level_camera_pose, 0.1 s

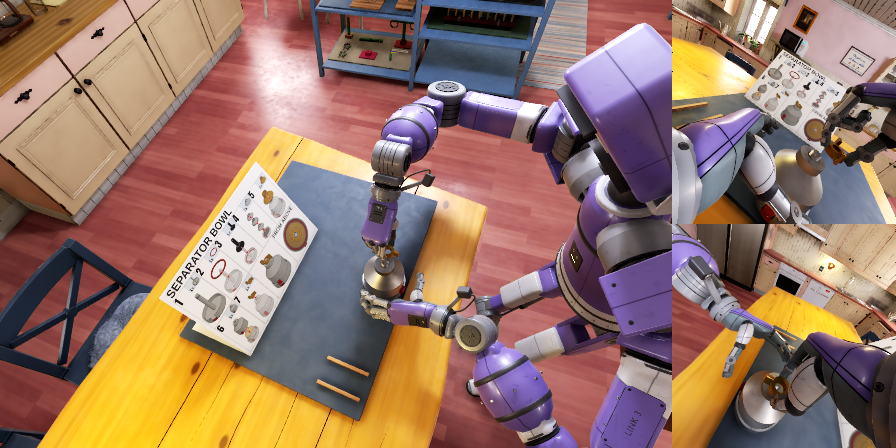R 55 780 429, 12 99 -7, -47 -1 -88, 15, tips 16 24 124, 16 64 126, 7 45 63, -10 43 56. L 63 836 368, -27 44 86, 96 0 29, 96, tips 15 25 116, 21 -119 116, 4 -119 118, -13 -120 114. Base. Camera 1874, -7 84 55, 100 8 0
R514695357512599493453499412015t500500500i500500500m500500500r500500500 L516709342473544586596500529096t500500500i500500500m500500500r500500500 B500500500

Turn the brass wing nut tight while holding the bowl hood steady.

R513696354513599494462500407000t502517496i502483494 Lr500499500
